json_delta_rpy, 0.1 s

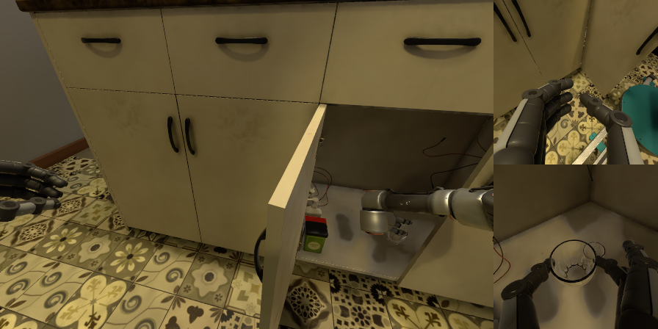R 587 -727 244, 39 -78 -49, -89 -45 0, 60, tips 0 -43 145, 23 78 145, 0 35 147, -23 78 145. L 476 237 644, 26 -75 -60, -94 -33 0, 11, tips 0 16 145, 23 -13 147, 0 -13 147, -23 -13 147. Base. Head -14 32. Camera 137 -22 872, 83 -21 -52, -25 -97 0

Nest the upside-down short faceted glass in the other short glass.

{"right": {"position": {"x": -1.0, "y": -18.9, "z": -4.2}, "grip": 0.36}}
